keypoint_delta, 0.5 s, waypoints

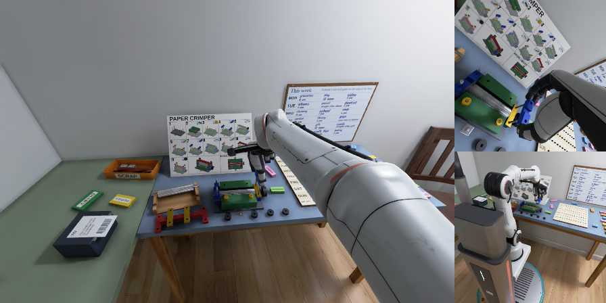R 125 445 528, 17 99 1, -9 0 100, 66, tips 22 21 177, 34 108 178, 9 109 178, -14 60 80, -31 60 72. Base. Camera 577, 0 54 84, 100 0 0

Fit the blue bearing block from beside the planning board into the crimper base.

R501504503495502517496501488t500516498i499492499m500492498r500500500l501500500 B500500500
